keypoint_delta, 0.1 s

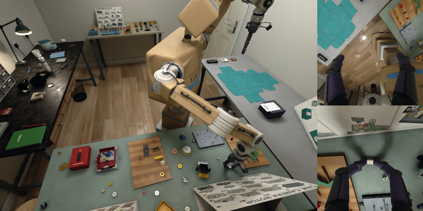R 407 872 360, 0 100 0, -100 0 -5, 15, tips 0 -17 146, 0 15 147. L 529 410 909, 0 100 0, -48 0 -88, 126, tips 0 75 146, 0 -74 147. Base. Camera 888, -1 71 70, 100 1 0

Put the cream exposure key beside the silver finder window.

R500500500485499499516499501t500504500i500495500 L500500500500500500500500500
